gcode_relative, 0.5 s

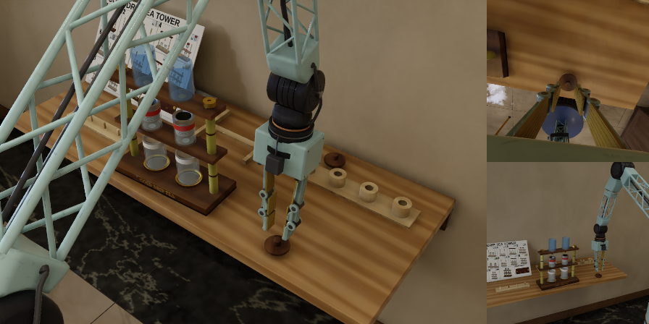R 668 -122 80, -10 2 -99, -21 -98 0, 38. Base. Camera -164 -387 957, 72 30 -63, 39 -92 0

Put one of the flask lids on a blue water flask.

G91 G1 X-0.4 Y0.0 Z-15.8
